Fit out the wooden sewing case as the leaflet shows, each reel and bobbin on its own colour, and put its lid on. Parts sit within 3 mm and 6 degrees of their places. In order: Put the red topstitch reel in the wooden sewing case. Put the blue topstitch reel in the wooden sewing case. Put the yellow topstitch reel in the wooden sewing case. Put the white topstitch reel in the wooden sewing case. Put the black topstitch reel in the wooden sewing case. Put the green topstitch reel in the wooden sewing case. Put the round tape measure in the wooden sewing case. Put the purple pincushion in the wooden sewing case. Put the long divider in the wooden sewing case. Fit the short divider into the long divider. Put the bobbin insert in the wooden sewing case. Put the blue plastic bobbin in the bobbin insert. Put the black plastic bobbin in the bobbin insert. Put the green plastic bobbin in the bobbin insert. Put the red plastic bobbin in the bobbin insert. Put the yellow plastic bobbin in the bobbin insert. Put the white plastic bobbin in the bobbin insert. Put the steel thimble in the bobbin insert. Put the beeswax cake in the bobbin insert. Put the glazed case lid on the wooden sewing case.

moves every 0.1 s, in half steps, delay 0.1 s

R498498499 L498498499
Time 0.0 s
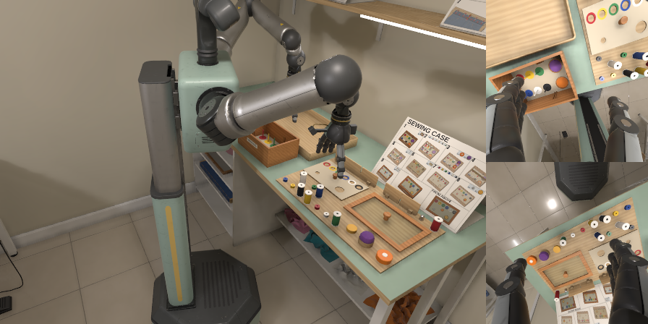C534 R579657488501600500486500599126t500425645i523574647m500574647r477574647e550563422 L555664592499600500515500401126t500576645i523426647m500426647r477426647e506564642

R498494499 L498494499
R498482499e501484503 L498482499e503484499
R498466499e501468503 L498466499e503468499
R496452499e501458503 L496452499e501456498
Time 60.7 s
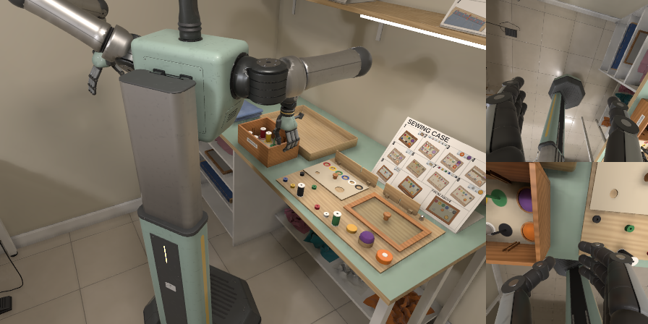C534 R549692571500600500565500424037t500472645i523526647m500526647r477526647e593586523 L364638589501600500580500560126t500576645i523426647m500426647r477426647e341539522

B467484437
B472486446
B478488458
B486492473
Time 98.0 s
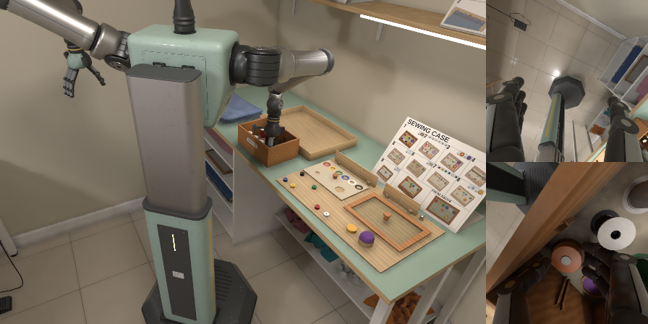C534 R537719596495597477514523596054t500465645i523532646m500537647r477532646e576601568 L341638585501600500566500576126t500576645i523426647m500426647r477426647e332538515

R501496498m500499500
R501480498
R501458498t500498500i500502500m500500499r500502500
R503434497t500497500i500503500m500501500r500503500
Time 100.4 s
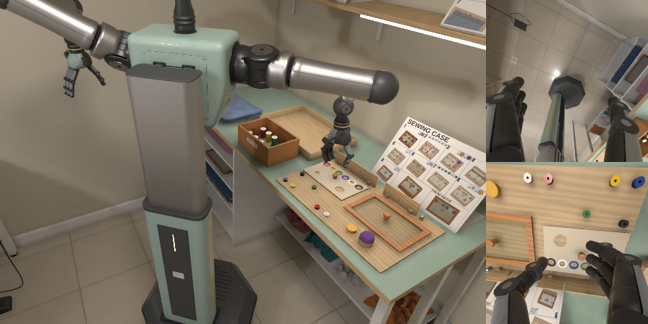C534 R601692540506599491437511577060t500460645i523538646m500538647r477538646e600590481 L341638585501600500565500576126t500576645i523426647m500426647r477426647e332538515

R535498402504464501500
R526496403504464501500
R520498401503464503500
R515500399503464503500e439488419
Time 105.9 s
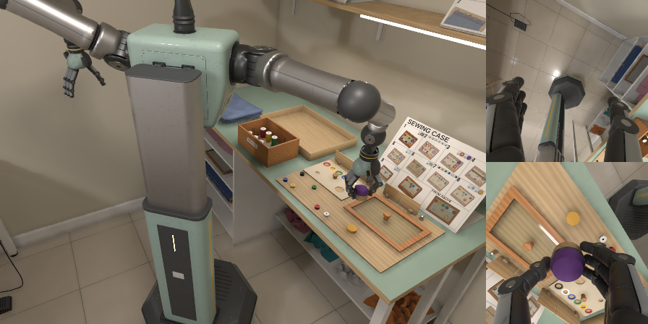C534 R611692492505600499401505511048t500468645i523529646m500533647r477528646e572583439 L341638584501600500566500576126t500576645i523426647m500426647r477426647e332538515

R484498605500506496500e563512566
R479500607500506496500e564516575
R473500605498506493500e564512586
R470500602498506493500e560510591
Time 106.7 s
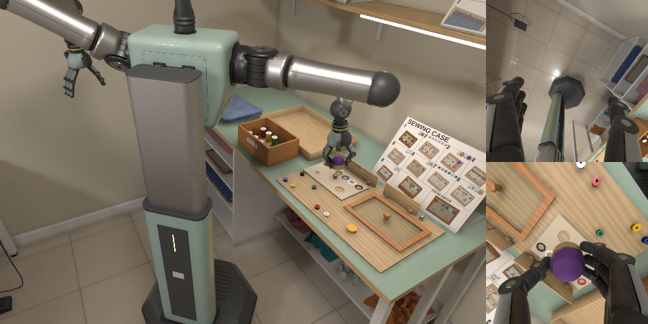C534 R600691539514599497403515520048t500468645i523529646m500533647r477528646e598589476 L341638585501600500565500576126t500576645i523426647m500426647r477426647e332538515

R450498594500506496500
R445500590498506495500
R441498589498506493500
R437498587500506494500e489496637
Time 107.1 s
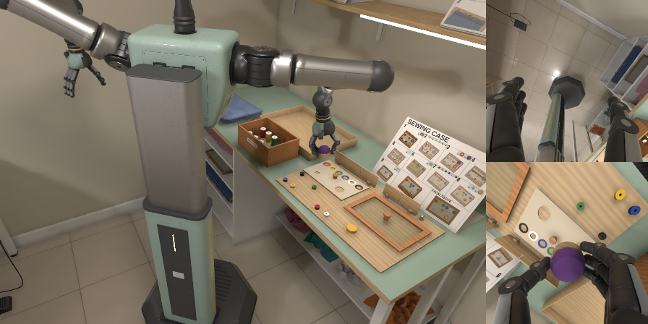C534 R591692558518598496405519524048t500468645i523529646m500533647r477528646e603590504 L341638585501600500566500576126t500576645i523426647m500426647r477426647e332538515

R434500584500506496500e477478641
R432498583498506495500e462472646
R433498582498504495500e448472638
R433498582499504497500e441480623
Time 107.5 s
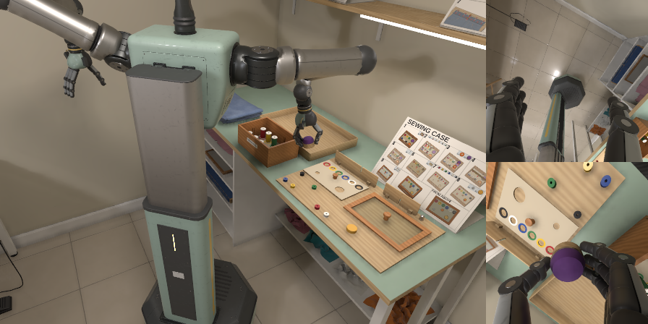C534 R575692580523597493407524528048t500468645i523529646m500533647r477528646e598586535 L341638585501600500565500576126t500576645i523426647m500426647r477426647e332539515

R433498582501502498500e440490603
R435498576e435490593
R441500572500500500500e432488585
R455504556
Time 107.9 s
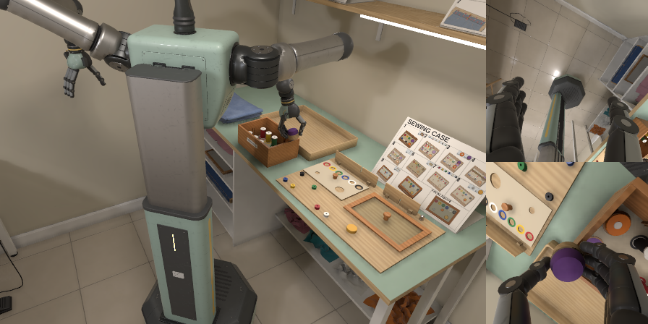C534 R560692598525597492408526530048t500468645i523529646m500533647r477528646e585583560 L341638585501600499565500576126t500576645i523426647m500426647r477426647e332539515

R473510532
R489510513
hold
R501500498502500501500
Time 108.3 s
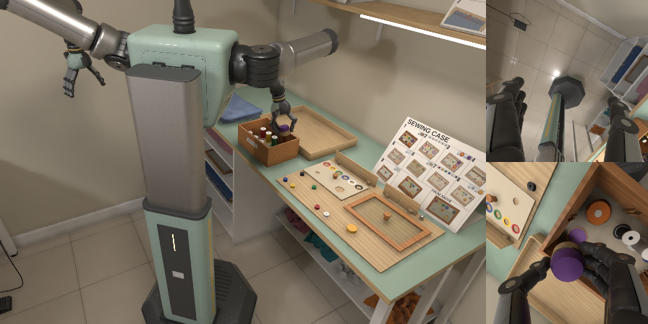C534 R553693607525596491408526530048t500468645i523529646m500533647r477528646e577583569 L340638585501600499566500576126t500576645i523426647m500426647r477426647e332538515

R501498498
hold
R501498498
hold
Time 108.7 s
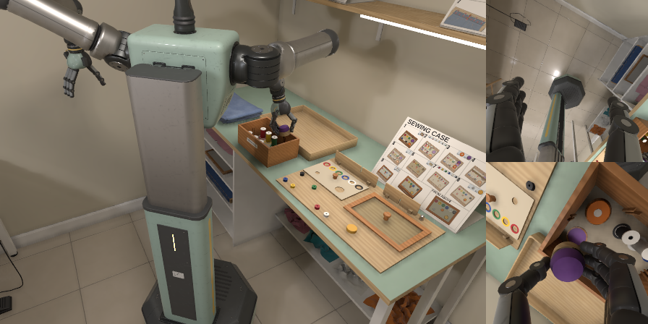C534 R553693607525597492408526530048t500468645i523529646m500533647r477528646e577583568 L341638585501600500565500576126t500576645i523426647m500426647r477426647e332538515

R502498494
hold
hold
hold
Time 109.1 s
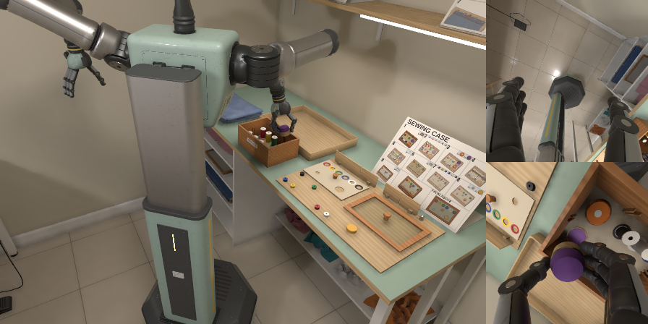C534 R553693606525597492408526530048t500468645i523529646m500533647r477528646e577583568 L341638585501600499565500576126t500576645i523426647m500426647r477426647e332538515

hold
R503520499499500502500
R502542501
R500560500497502503500
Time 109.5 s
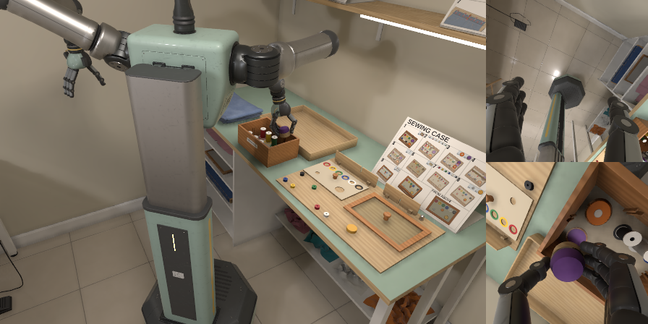C534 R554695607524597492408525530048t500468645i523529646m500533647r477528646e577584568 L341638585501600500565500576126t500576645i523426647m500426647r477426647e332538515

R500570500
R501572498499500504500
R501564498
R501546496502500501500
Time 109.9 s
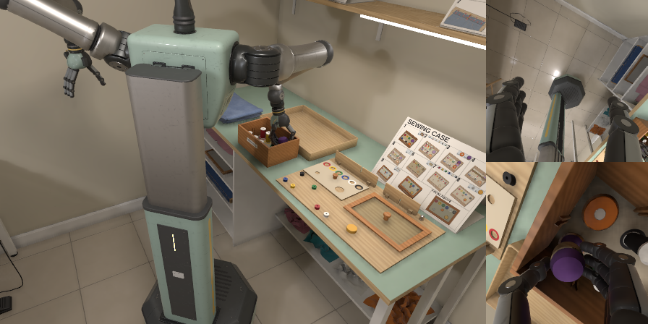C534 R553712607522597489408524530048t500468645i523529646m500533647r477528646e574594571 L341638585501600499566500576126t500576645i523426647m500426647r477426647e332538515

R501530496
R501520498
R501514498
hold
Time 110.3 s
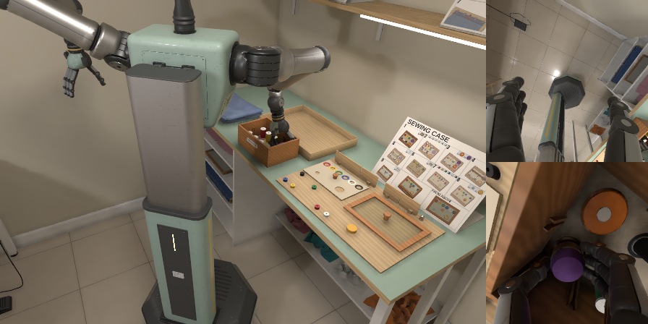C534 R554718607522597490408524530048t500468645i523529646m500533647r477528646e572599571 L341638585501600500566500576126t500576645i523426647m500426647r477426647e332538515

hold
hold
R500500500t500502500m500497500
R498500499t500501500m500499500
Rt500499500i500501500m500501500r500501500
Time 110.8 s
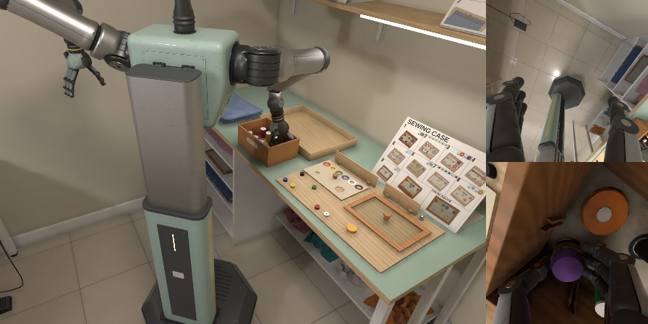C534 R553719607522597490408524530049t500467645i523529646m500533647r477528646e572600571 L341638585501600500565500576126t500576645i523426647m500426647r477426647e332538515

Rt500499500
Rt500499500i500502500m500501500r500502500
Rt500499500i500502500m500502500r500502500
Rt500496500i500504500m500503500r500504500
Rm500502500
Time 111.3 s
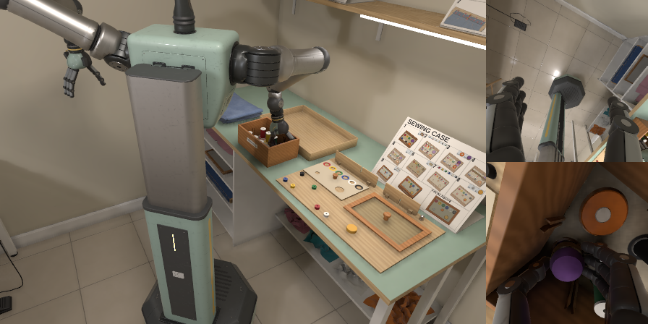C534 R553719607522597490408524530052t500465645i523530646m500535647r477530646e572600572 L341638585501600500566500576126t500576645i523426647m500426647r477426647e332538515

hold
R501496498t500499500
R501478498
R501458498t500502500i500499501m500498500r500499501
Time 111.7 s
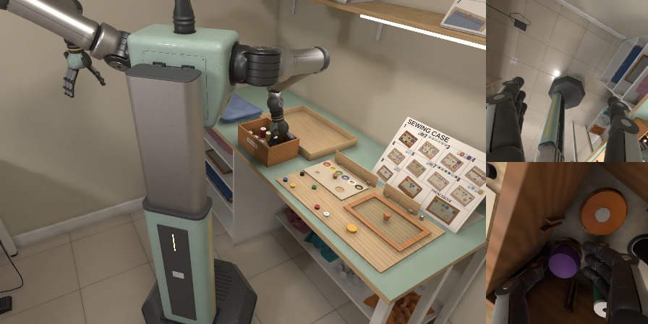C534 R553719607522597490408524530056t500462645i523533646m500536647r477533646e572600572 L341638585501600500565500576126t500576645i523426647m500426647r477426647e332538515

R501434496t500505500i500496501m500494500r500496501
R506418496t500509500i500492501m500491500r500492501
R525420486500498500500t500511500i500489500m500489500r500489500
R542434473499496502500t500512500i500488500m500488500r500488500
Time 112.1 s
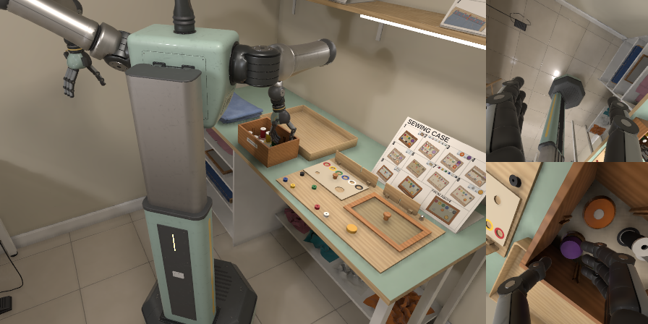C534 R553706607522597491408524530049t500466645i523530647m500532647r477530647e576592569 L341638585501600499565500576126t500576645i523426647m500426647r477426647e332538515

R564450460500488504500t500512500i500493500m500488500r500493500
R581464449502480507500t500508500i500495500m500494500r500495500
R590476444503474510500t500505500i500496500m500494500r500496500e566472399
R592484443502468511500t500501500i500498500m500498500r500498500
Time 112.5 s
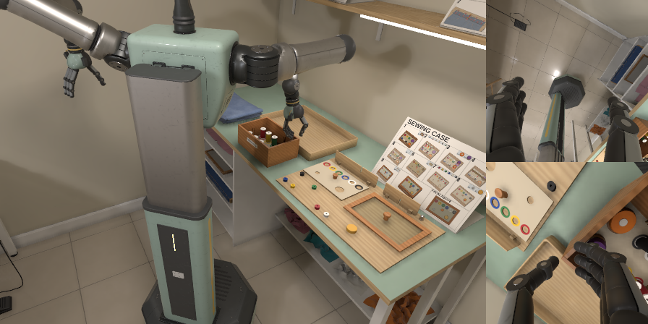C534 R569694598519598494404520519023t500479645i523519647m500519647r477519647e589585555 L341638585501600499566500576126t500576645i523426647m500426647r477426647e332538515

R591492445501466513500t500504499i500497499m500496499r500497499e553504383
R594498444501466513500t500503500i500498500m500498500r500498500e543518381
R594498444502466511500t500503499i500498499m500498499r500498499
R593498445500466511500t500501500i500499500m500500501r500499500
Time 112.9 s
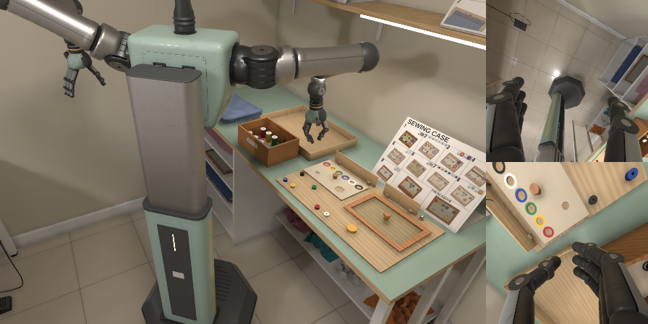C534 R589692586510599499401510495017t500482645i523516646m500516647r477516646e600584529 L341638585501600500565500576126t500576645i523426647m500426647r477426647e332539515

R591500445500466511500m500501500
R593500445500466511500
R594500444498466512500
R593502445496466511500
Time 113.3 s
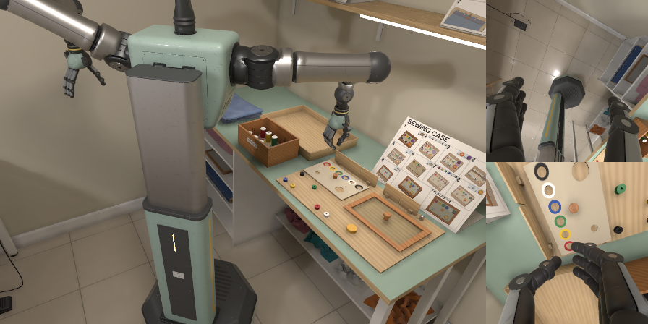C534 R609692574501600500405501470017t500482645i523516646m500516647r477516646e603586510 L341638585501600500565500576126t500576645i523426647m500426647r477426647e332539515

R591506445496468509500
R591512447497474507500m500499500
R583522450496482505500
R572530457497490501500
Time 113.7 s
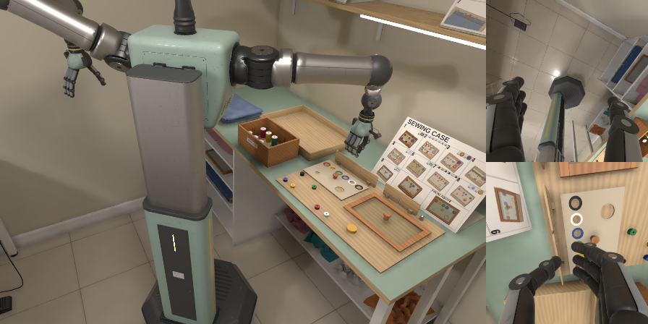C534 R629695562494600497413493450017t500482645i523516646m500516647r477516646e604587506 L341638585501600500565500576126t500576645i523426647m500426647r477426647e332539515

R547532471
R521530484501498498500
R505516493
hold
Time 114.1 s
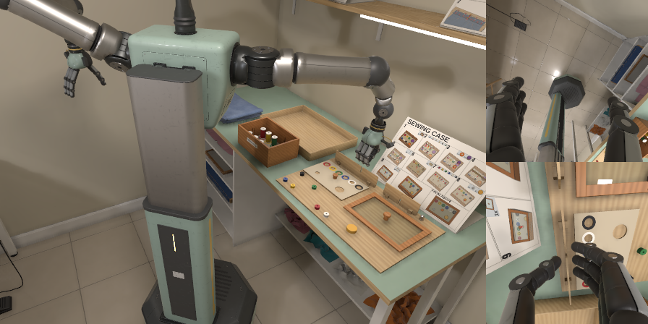C534 R638701557493600496415492448016t500482645i523516646m500516647r477516646e603590510 L341638585501600500566500576126t500576645i523426647m500426647r477426647e332539515

R498498499
hold
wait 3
R496498499
hold
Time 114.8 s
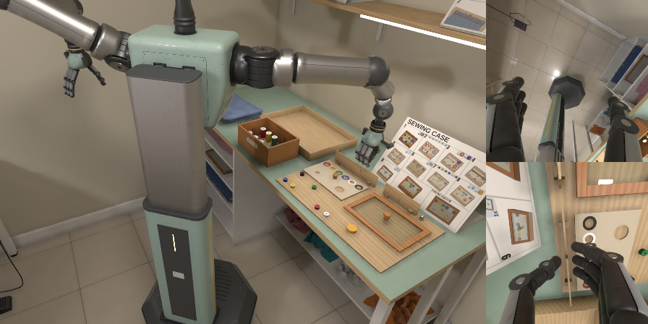C534 R638702557494600496415493447016t500482645i523516646m500516647r477516646e603590510 L341638585501600500565500576126t500576645i523426647m500426647r477426647e332539515

hold
hold
R498512499
R496526499
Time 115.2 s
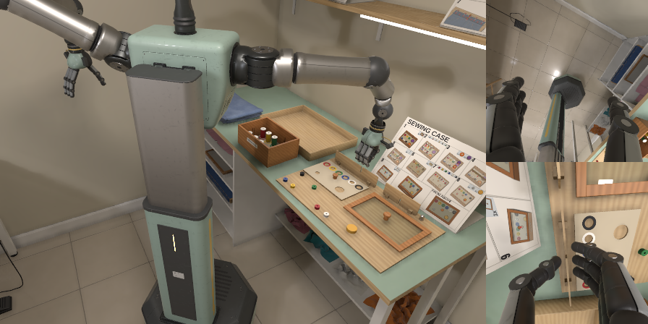C534 R638702557494600496415493447016t500482645i523516646m500516647r477516646e603590510 L341638585501600500565500576126t500576645i523426647m500426647r477426647e332539515

R496534499
R498536499
R498530499502502501500
R498520499
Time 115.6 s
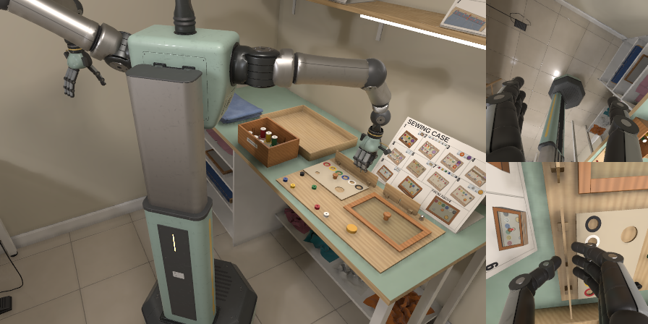C534 R638710557494600496415493448016t500482645i523516646m500516647r477516646e603593514 L341638585501600500565500576126t500576645i523426647m500426647r477426647e332539515

R498508499500500500500
hold
R499498497
Rt500501500i500499500m500498500r500499500
Rt500504500i500496500m500495500r500496500
hold
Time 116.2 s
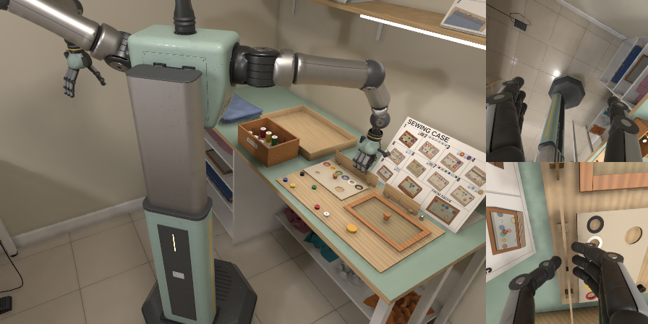C534 R638712557493600496415492448016t500482645i523516646m500516647r477516646e603594515 L341638585501600500565500576126t500576645i523426647m500426647r477426647e332539515

Rt500504500i500496500m500495500r500496500
Rt500504500i500495500m500495500r500495500
Rt500504500m500495500
Rt500504500i500495500m500495500r500495500
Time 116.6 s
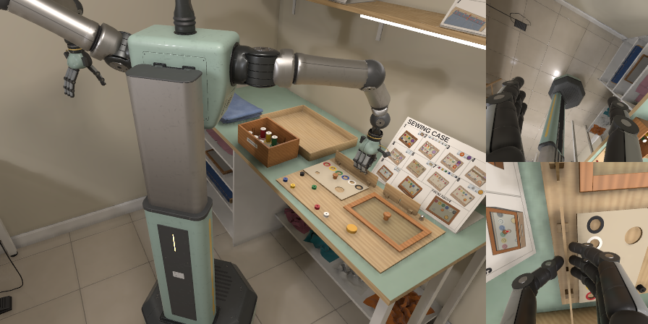C534 R638712557493600496415492448006t500486645i523511646m500510647r477511646e603594515 L341638585501600500565500576126t500576645i523426647m500426647r477426647e332539515

Rt500504500i500495500m500496500r500495500
Rt500499500i500498500m500499499r500498500
Rt500504498i500499499m500497498r500499499
Rt500509496i500497498m500495498r500497498
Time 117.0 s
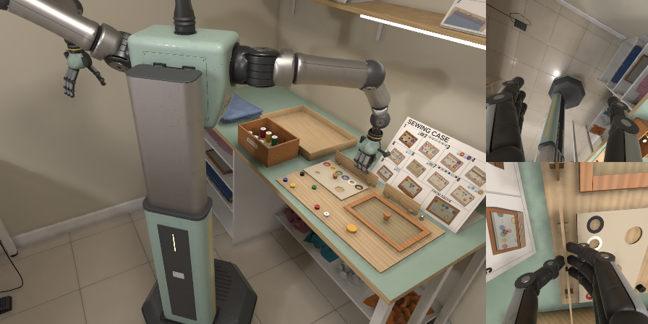C534 R638712557493600496415492448001t500488645i523507647m500507647r477507647e603594515 L341638585501600500565500576126t500576645i523426647m500426647r477426647e332539515

Rt500513493i500496497m500494497r500495497
R498494499t500512495
R498478499t500512495i500495498m500493497
R498458499
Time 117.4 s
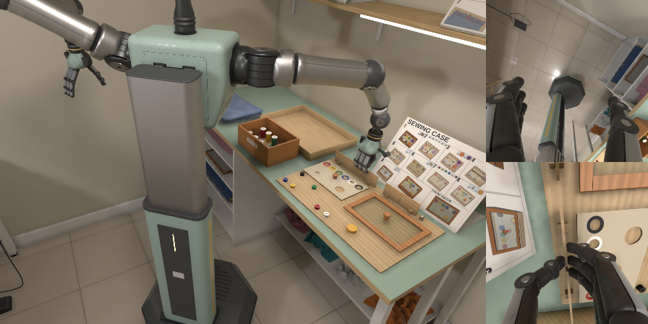C534 R638712557493600496415492448000t500490644i523507646m500507646r477507646e603594515 L341638585501600500566500576126t500576645i523426647m500426647r477426647e332539515

R493436502t500511495r500494498
R485420505
R469418514
R453426523
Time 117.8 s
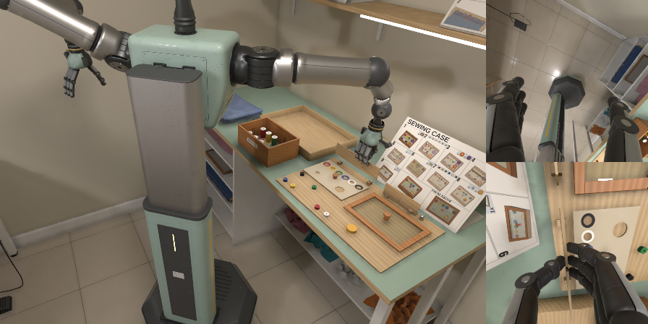C534 R637702558494600497415493448000t500490644i523507646m500507646r477507646e603589508 L341638585501600500566500576126t500576645i523426647m500426647r477426647e332539515

R437440532
R423452539
R415468543
R408478546
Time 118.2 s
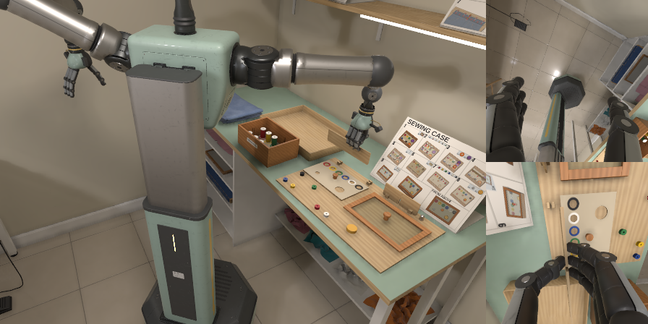C534 R623686565494600497415493448000t500490644i523507646m500507646r477507646e604587504 L341638585501600500565500576126t500576645i523426647m500426647r477426647e332539515

R405488548
R406494546
R407498544
R408498546e498492551
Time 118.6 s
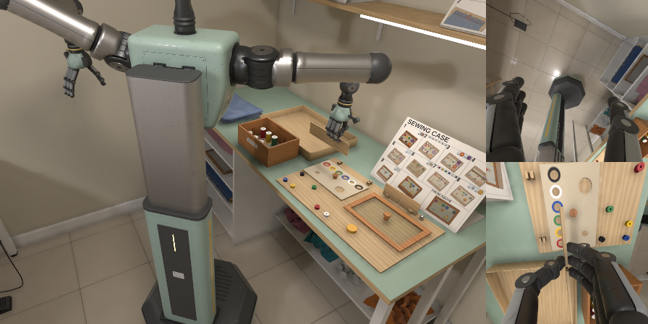C534 R603683575494600496415493448000t500490644i523507646m500507646r477507646e603586510 L341638585501600500565500576126t500576645i523426647m500426647r477426647e332539515

R408498546e493490559
R406498546
R406498546
R405498548
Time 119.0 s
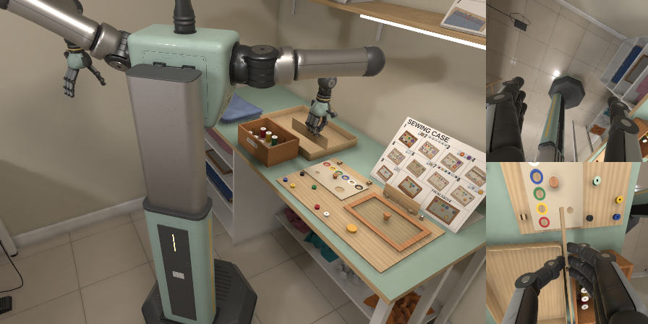C534 R586683584494600496415493448000t500490644i523507646m500507646r477507646e602584522 L341638585501600500566500576126t500576645i523426647m500426647r477426647e332538515

R408498546
R408498545e474496576
R408498546e470494579
R410498545
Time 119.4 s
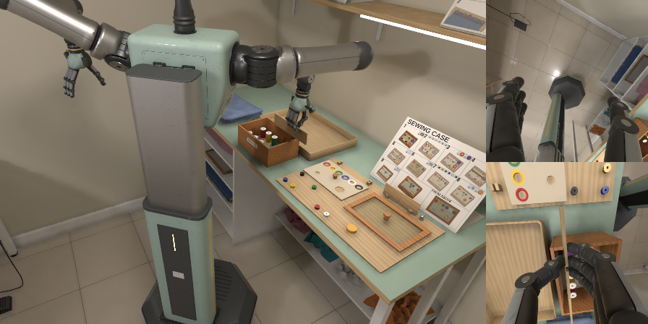C534 R562683597494600496415493448000t500490644i523507646m500507646r477507646e597584539 L341638585501600500566500576126t500576645i523426647m500426647r477426647e332538515

R415500543
R427502535
R451506522
R474510512
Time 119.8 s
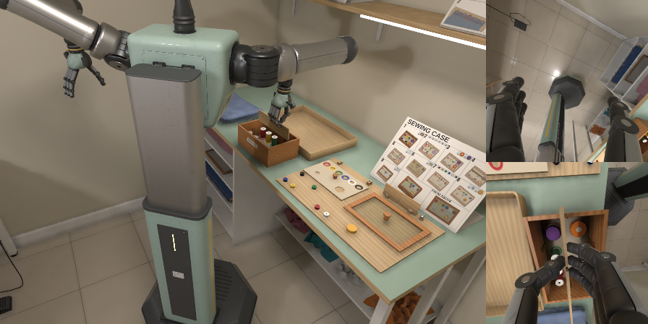C534 R544683606494600496415493448000t500490644i523507646m500507646r477507646e589585554 L341638585501600499566500576126t500576645i523426647m500426647r477426647e332538515

hold
R501502498502498501500
hold
hold
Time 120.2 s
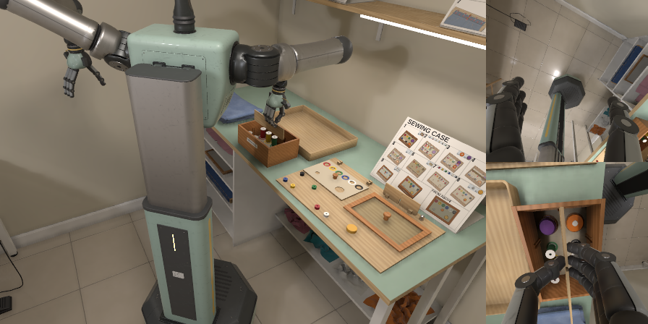C534 R540685608494600496415493447000t500490644i523507646m500507646r477507646e587586557 L341638585501600500566500576126t500576645i523426647m500426647r477426647e332538515

R501498498
hold
hold
R503498497
hold
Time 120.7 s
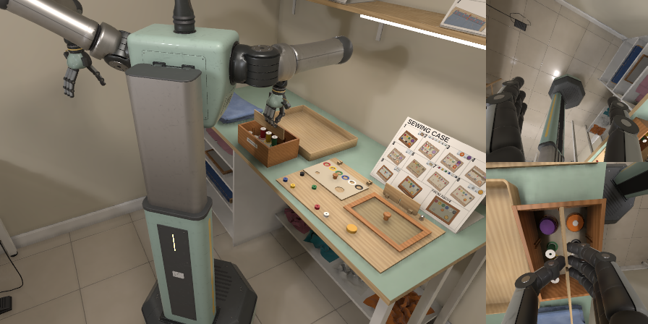C534 R540685608494600497415493447000t500490644i523507646m500507646r477507646e587586557 L341638585501600500565500576126t500576645i523426647m500426647r477426647e332538515

hold
hold
R501500498499500502500
R501506498499502504500
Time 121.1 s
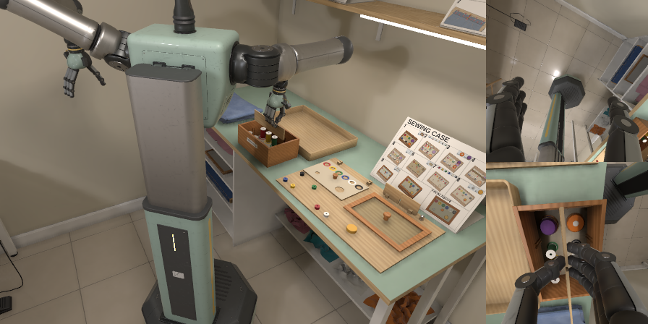C534 R541685608493600497415493447000t500490644i523507646m500507646r477507646e587586557 L341638585501600500565500576126t500576645i523426647m500426647r477426647e332538515

R499510497500502506500
R499510497499502508500
R501510498
R501510498
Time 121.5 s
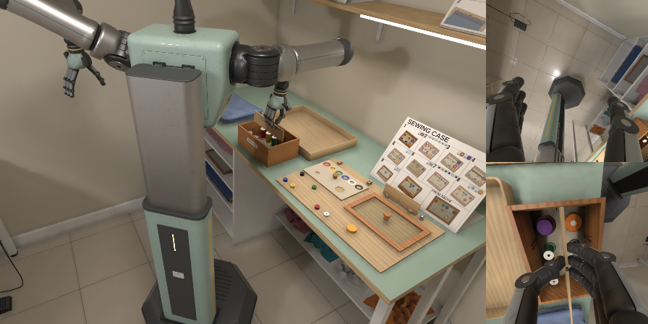C534 R540687608489599496415488448000t500490644i523507646m500507646r477507646e588588556 L341638585501600500566500576126t500576645i523426647m500426647r477426647e332538515

R501510498
R501510498
R501510498
R501510498
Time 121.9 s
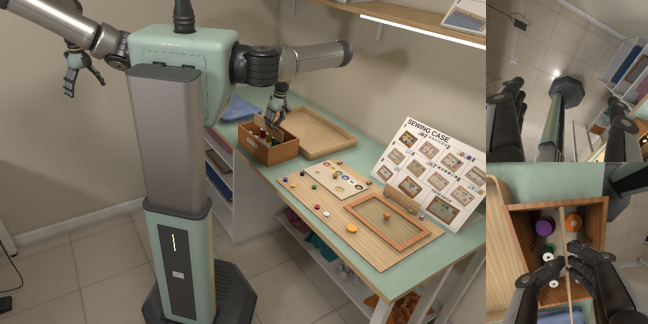C534 R540690608489599496415488449000t500490644i523507646m500507646r477507646e588589556 L341638585501600500565500576126t500576645i523426647m500426647r477426647e332538515

R501510498
R499510497
R499508497
R501508498
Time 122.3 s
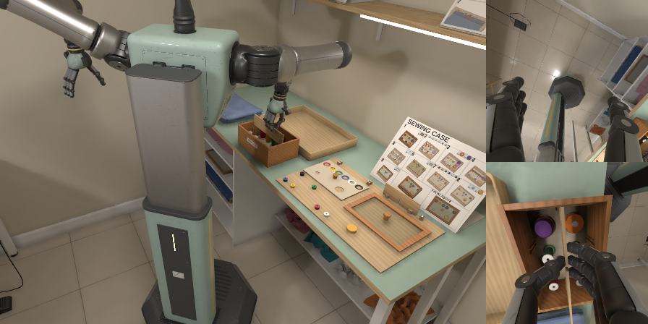C534 R540692608489599496415488449000t500490644i523507646m500507646r477507646e587591557 L341638585501600500566500576126t500576645i523426647m500426647r477426647e332538515

R501510498
R500510500
R500510500
R501510498r500493497e495500507
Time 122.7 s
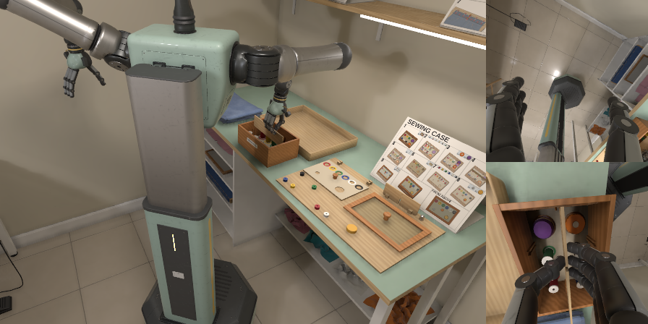C534 R540694608489599496415488448000t500490644i523507646m500507646r477507646e587592557 L341638585501600500566500576126t500576645i523426647m500426647r477426647e332538515

R500510500
hold
hold
hold
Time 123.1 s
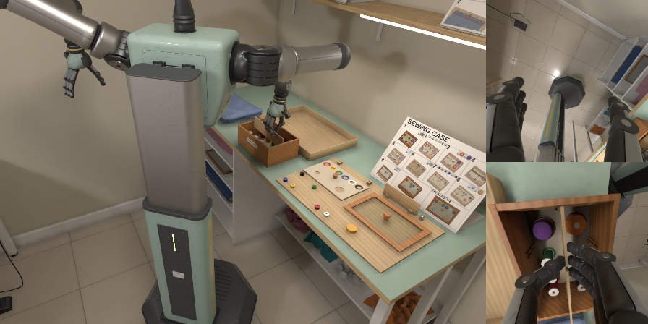C534 R540696608489599495415488448000t500490644i523507646m500507646r477507646e586592557 L341638585501600500566500576126t500576645i523426647m500426647r477426647e332538515

R498490499
R498482499
R501486498
hold
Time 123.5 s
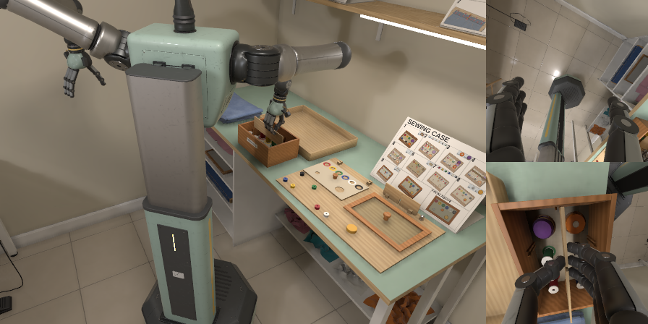C534 R540694608489599496415488448000t500490644i523507646m500507646r477507646e587591557 L341638585501600500566500576126t500576645i523426647m500426647r477426647e332538515

hold
hold
R501502496502498501500
R503508497502496501500
R504510495503496499500
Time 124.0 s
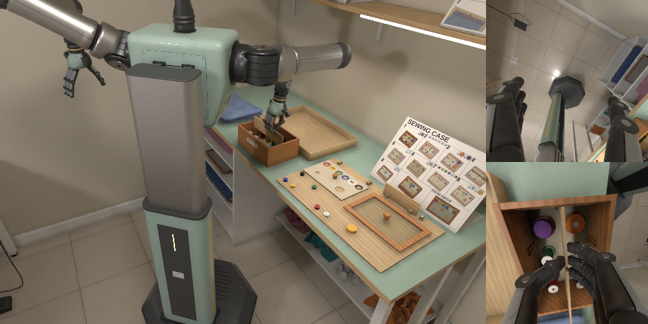C534 R540694608489599496415488448000t500490644i523507646m500507646r477507646e587591557 L341638585501600500565500576126t500576645i523426647m500426647r477426647e332538515

hold
R501502496
hold
hold
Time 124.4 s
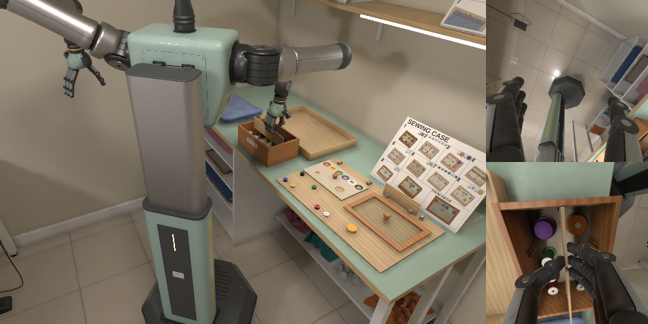C534 R541696608489599497416489446000t500490644i523507646m500507646r477507646e587592557 L341638585501600500565500576126t500576645i523426647m500426647r477426647e332538515

hold
R501502498
R501506498
R501510498
R499510497
